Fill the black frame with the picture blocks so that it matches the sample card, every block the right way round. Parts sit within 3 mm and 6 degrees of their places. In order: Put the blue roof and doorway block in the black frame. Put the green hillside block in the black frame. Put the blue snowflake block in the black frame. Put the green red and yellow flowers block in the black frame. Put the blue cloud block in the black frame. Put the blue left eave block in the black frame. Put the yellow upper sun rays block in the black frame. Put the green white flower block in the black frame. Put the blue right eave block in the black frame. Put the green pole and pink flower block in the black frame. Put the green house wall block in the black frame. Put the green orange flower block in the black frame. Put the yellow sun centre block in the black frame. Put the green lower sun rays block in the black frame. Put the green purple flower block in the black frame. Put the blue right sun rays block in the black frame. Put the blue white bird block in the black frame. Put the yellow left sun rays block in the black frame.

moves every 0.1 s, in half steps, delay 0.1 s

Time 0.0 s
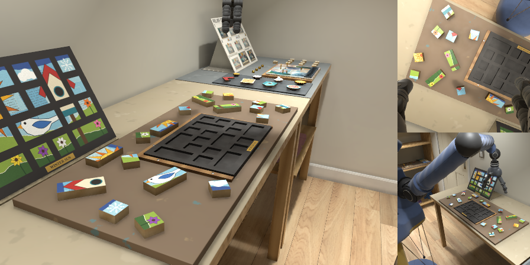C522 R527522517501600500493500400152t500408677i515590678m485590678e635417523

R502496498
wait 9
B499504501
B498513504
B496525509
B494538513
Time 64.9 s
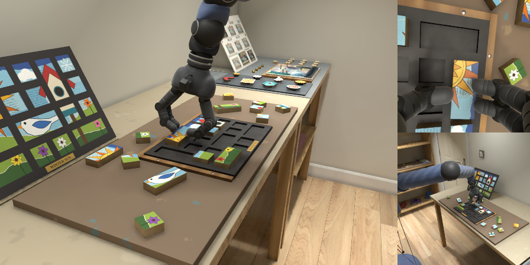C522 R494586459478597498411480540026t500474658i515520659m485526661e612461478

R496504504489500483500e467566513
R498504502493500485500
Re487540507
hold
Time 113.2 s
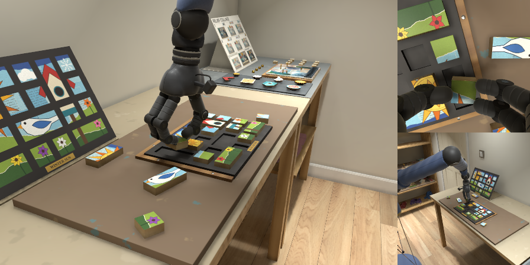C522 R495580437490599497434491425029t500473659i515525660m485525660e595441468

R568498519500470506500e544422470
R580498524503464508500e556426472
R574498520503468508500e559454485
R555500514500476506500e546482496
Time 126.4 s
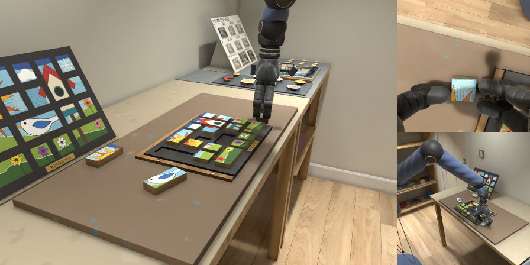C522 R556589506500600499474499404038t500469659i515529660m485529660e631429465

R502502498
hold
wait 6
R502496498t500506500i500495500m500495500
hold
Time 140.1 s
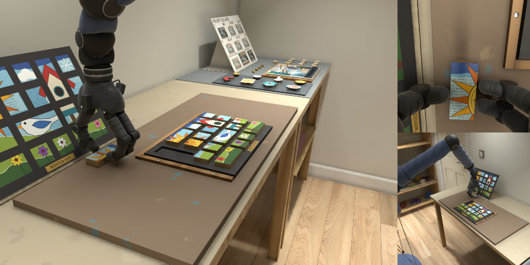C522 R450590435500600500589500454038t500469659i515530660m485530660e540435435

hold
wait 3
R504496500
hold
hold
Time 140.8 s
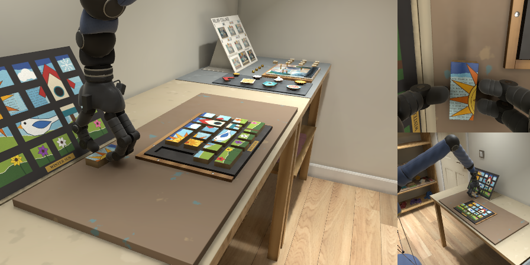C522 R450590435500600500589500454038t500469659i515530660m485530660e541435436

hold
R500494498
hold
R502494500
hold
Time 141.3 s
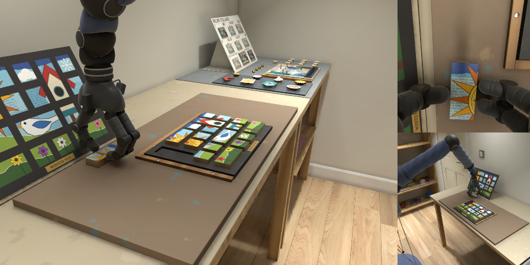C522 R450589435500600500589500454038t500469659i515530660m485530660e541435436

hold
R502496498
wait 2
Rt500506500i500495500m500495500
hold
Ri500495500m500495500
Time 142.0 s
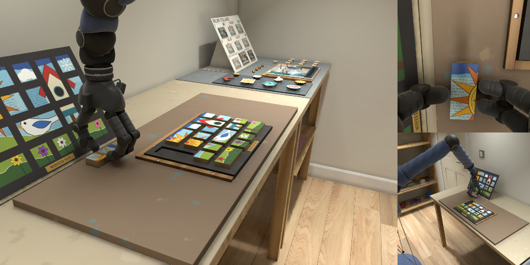C522 R450589435500600500589500454034t500471659i515528660m485528660e541435436

Rt500499500i500499500m500499500
Rt500500499i500498499m500498499
Rt500502498
R502490498
R502474498t500503499i500497499m500497499
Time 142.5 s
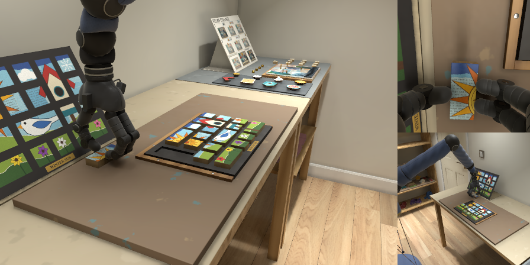C522 R450589435500600500589500454031t500472658i515526660m485526660e541435436

R506464498502494500500
R516464499502484500500t500503499i500497499m500497499
R530468502502466498500t500504499i500497499m500497499e514486505
R548474504504446496500i500496499m500496499e523488512
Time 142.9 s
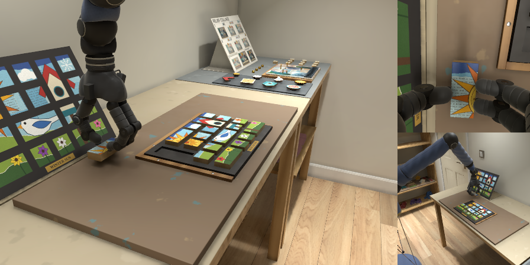C522 R453583436501600501594500466029t500473658i515525660m485525660e545430435

R561480505504432494500t500505498e525484510
R569486507503424492500e527490514
R571490506501420492500
R573494506501420492500e527490512
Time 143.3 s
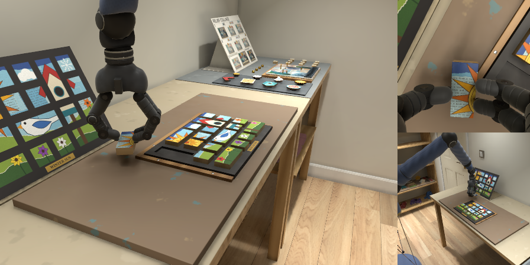C522 R465580437504600504599496512029t500473659i515525660m485525660e551427438

R571494504501420490500e525488510
R573498504501420490500e520484502
R571498504499422488500e521492508
R567498505499426488500e521494510
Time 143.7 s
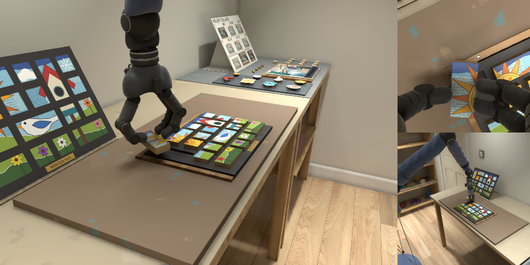C522 R482580438508599507570489570029t500473659i515525660m485525660e559421440

R555500506497438490500
R538500503497456492500
R522498498500476496500
R510498499502490498500
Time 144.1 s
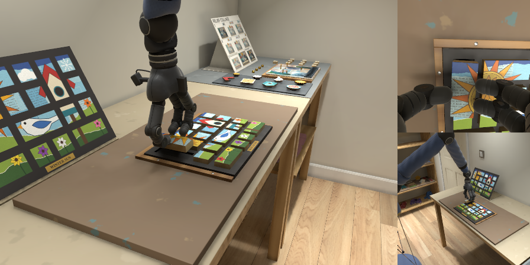C522 R490581439510599509542487590029t500473659i515525660m485525660e562419440

hold
hold
R502496498
R502502498498500500500
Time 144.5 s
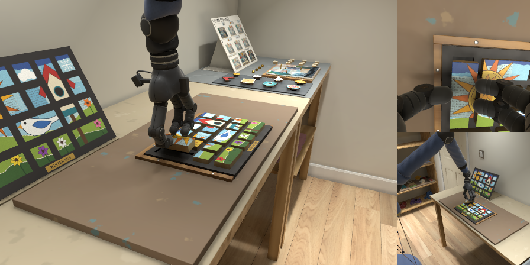C522 R490581440511599510541487590029t500473659i515525660m485525660e561418439

R502512500496500500500
R502518502494502500500
R500516500
R498508498500500500500
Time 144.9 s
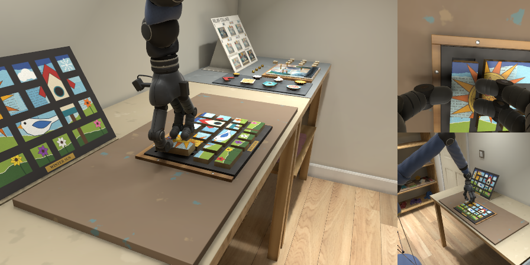C522 R490585440511599506542490590029t500473659i515525660m485525660e561422442

R498502496
R498498496500500504500
R502500498501500512500
R506502502497500514500
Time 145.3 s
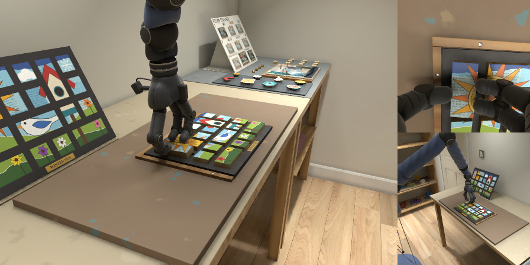C522 R489586440508599507542490590029t500473659i515525660m485525660e563422443

R508504503485500515500
R506502504483500511500
R504500502490500505500
hold
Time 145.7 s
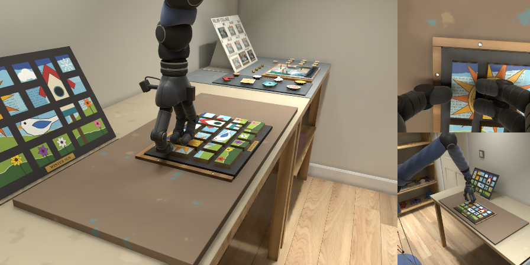C522 R490587440500600498542501591029t500473659i515525660m485525660e572426451

hold
hold
R504496500t500503498i500498499m500498499
R504494500t500500499i500499500m500499500
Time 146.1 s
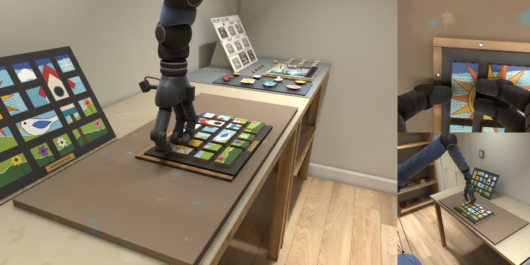C522 R490587440500600499542501591029t500473659i515525660m485525660e572426451

R502492498t500498500i500502500m500502500
R502488498t500497500i500503500m500503500
R502470498t500496500i500505500m500505500
R502454500t500497500
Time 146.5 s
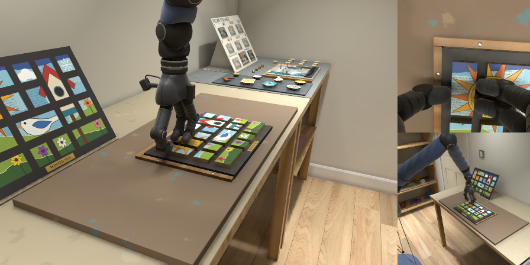C522 R490585440501600499542501591033t500471658i515526660m485526660e573425451

R502462498
R502482498
hold
hold
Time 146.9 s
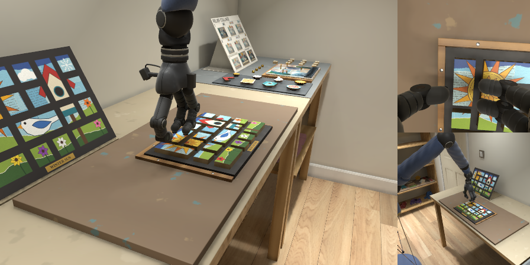C522 R490580440500600499542501591038t500469658i515529660m485529660e575422450

hold
hold
R507482508t500494502i500507503m500507503
R512466523t500491510i500516516m500516516
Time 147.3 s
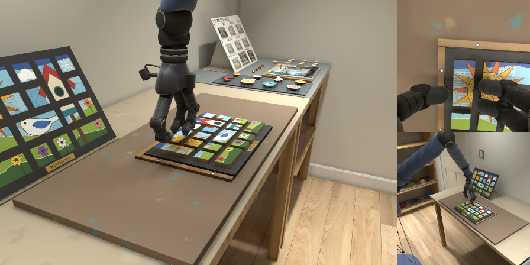C522 R490580441501600498542501591038t500469658i515530660m485530660e575422450

R520442545t500480518i500521517m500521517
R529422562t500474515i500526512m500526512
R532406576502500500500t500471508i500526504m500526504
R534402580t500472502i500522501m500522501
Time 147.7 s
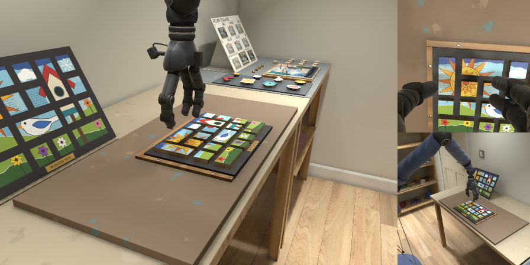C522 R496564453500600498542502591098t500439677i515560678m485560678e588414449

R532404578504498500500t500479499i500520500m500520500
R530412570t500488499
R522432552
R515456533
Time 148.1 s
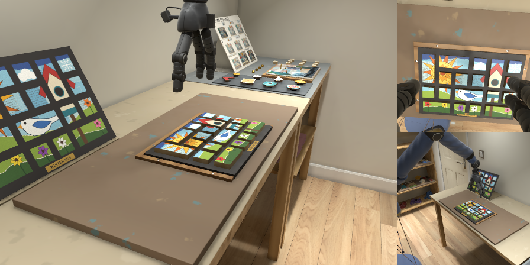C522 R501548467499600500541501591137t500419677i515579678m485579678e597407446

R507480513
R502490504
hold
hold
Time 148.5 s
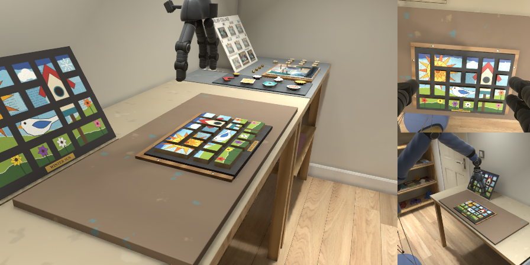C522 R502544470500600500542500591139t500418677i515580678m485580678e600404444

hold
hold
hold
R502498496
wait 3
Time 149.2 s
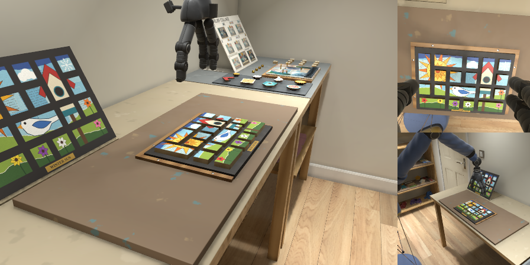C522 R502545470500600500542500591139t500418677i515580678m485580678e599404444

hold
hold
hold
hold
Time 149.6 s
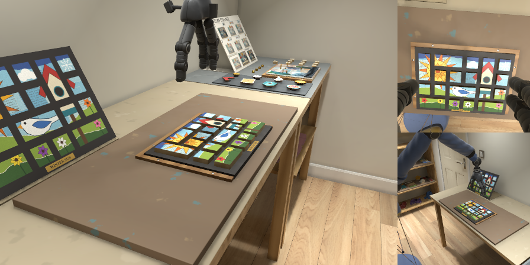C522 R502545470500600500542500591139t500418677i515580678m485580678e599404444

hold
hold
hold
hold
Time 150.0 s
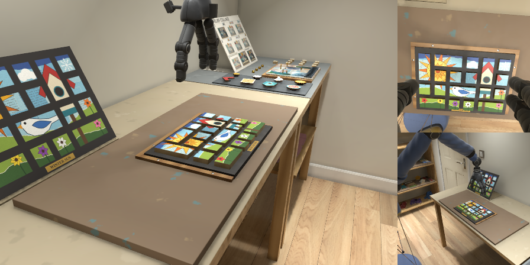C522 R502545470500600500542500591139t500418677i515580678m485580678e599404444

done
